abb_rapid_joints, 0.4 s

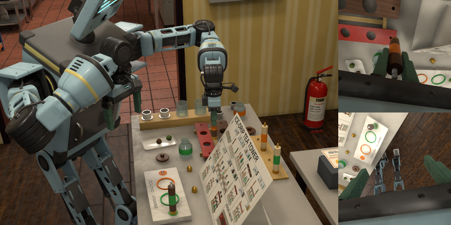R joints 117 37 -64 112 -72 115 -100, 399 -166 434, 0 0 -100, 0 -100 0, 110. L joints 112 64 -102 119 -95 81 -89, 414 308 192, 0 1 -100, 58 -82 -1, 24. Torso joints 458. Base. Camera 1209 -953 1055, -55 68 -48, 79 60 -6
T_ROB_R: MoveAbsJ [116.8,37.0,-63.8,111.9,-72.5,115.4,-100.0], vmax, fine, tool0;
T_ROB_R: g_MoveTo 110.0;
T_ROB_L: MoveAbsJ [111.8,64.0,-102.3,119.2,-94.8,80.6,-89.1], vmax, fine, tool0;
T_ROB_L: g_MoveTo 24.0;
Set_torso [458.0];
Set_base [0.0,0.0,0.0];

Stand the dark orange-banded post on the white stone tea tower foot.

T_ROB_R: MoveAbsJ [116.7,37.0,-63.9,111.9,-72.6,115.3,-100.1], vmax, fine, tool0;
T_ROB_L: MoveAbsJ [109.5,54.5,-102.7,131.7,-99.0,80.7,-59.1], vmax, fine, tool0;
T_ROB_L: g_MoveTo 14.2;
Set_base [0.0,-0.1,0.0];
